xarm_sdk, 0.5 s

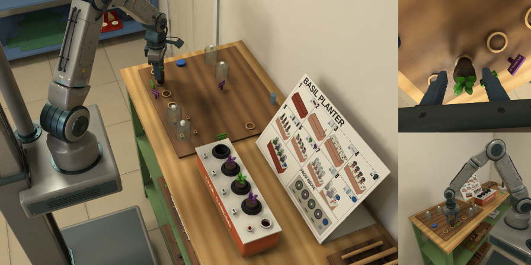R 427 296 71, 0 0 -100, -49 -87 0, 53. Base. Camera 113 -1039 1174, 23 65 -73, 94 -35 -1
arm.set_servo_cartesian([427.0, 296.1, 70.8, -179.9, -0.1, -29.4])
arm.set_gripper_position(408)
base.move(0.0, 0.0, 0.0)

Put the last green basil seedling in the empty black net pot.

arm.set_servo_cartesian([427.0, 295.2, 83.3, -179.9, -0.1, -29.4])
arm.set_gripper_position(225)
base.move(0.1, 0.0, 0.0)
